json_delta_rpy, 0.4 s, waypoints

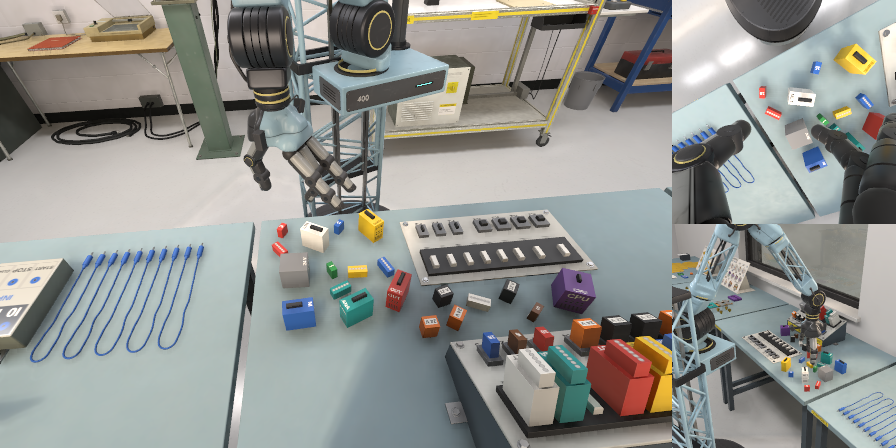R 412 -366 174, 1 1 -100, 76 65 2, 82, tips 0 -57 176, 30 125 157, 0 48 178, -30 125 157. Camera 964 -509 585, -67 30 -68, 44 90 -3

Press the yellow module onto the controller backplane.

{"arm": {"position": {"x": 26.6, "y": 96.1, "z": -30.0}, "rotation": {"roll": 0.6, "pitch": -0.5, "yaw": -15.7}, "grip": 0.35, "thumb": {"thumb_x": 0.0, "thumb_y": 10.9, "thumb_z": -0.3}, "index": {"index_x": 0.0, "index_y": -1.5, "index_z": 1.6}, "middle": {"middle_x": 0.0, "middle_y": -12.4, "middle_z": -2.1}, "ring": {"ring_x": 0.0, "ring_y": -1.5, "ring_z": 1.6}}}
